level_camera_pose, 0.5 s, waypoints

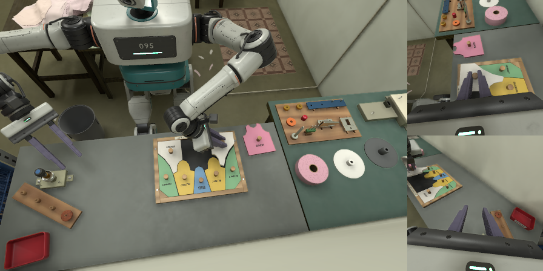R -372 646 235, 56 64 -52, -68 -1 -74, 44. L 109 735 346, 61 79 11, 18 0 -98, 16. Base. Camera 805, 5 89 45, 100 -5 0
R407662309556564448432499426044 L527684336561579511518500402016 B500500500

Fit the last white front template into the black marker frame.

L529689337560579514523500403000
